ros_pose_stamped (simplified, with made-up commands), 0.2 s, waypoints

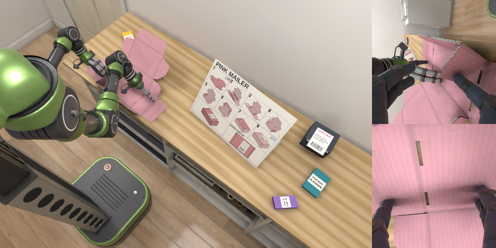R 506 28 17, 19 2 -98, 0 100 2, 126, tips 0 -76 146, 12 74 147, -12 74 147. L 435 206 86, 1 -91 -41, 5 41 -91, 60, tips 0 40 146, 12 -37 147, -12 -38 146. Base. Camera 57 -640 1117, 36 30 -88, 64 -77 0
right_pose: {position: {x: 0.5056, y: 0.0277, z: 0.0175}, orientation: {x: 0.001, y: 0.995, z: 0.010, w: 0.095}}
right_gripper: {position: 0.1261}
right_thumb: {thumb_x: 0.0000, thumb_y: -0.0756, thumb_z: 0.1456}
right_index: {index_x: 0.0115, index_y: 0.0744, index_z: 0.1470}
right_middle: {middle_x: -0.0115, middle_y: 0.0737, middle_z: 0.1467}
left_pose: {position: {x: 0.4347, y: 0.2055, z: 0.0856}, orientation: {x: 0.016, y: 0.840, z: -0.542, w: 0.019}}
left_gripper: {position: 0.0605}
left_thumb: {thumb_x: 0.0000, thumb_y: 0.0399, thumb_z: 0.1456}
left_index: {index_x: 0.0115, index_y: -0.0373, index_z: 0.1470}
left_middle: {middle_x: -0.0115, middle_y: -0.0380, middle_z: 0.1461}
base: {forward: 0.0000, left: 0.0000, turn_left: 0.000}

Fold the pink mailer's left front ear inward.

right_pose: {position: {x: 0.5036, y: 0.0265, z: 0.0064}, orientation: {x: -0.003, y: 0.995, z: -0.006, w: 0.095}}
right_gripper: {position: 0.1176}
right_thumb: {thumb_x: 0.0000, thumb_y: -0.0696, thumb_z: 0.1474}
right_index: {index_x: 0.0115, index_y: 0.0594, index_z: 0.1510}
right_middle: {middle_x: -0.0115, middle_y: 0.0736, middle_z: 0.1468}
left_pose: {position: {x: 0.4204, y: 0.1754, z: 0.0779}, orientation: {x: 0.016, y: 0.853, z: -0.522, w: 0.018}}
left_gripper: {position: 0.0587}
left_thumb: {thumb_x: 0.0000, thumb_y: 0.0384, thumb_z: 0.1456}
left_index: {index_x: 0.0115, index_y: -0.0376, index_z: 0.1470}
left_middle: {middle_x: -0.0115, middle_y: -0.0380, middle_z: 0.1460}
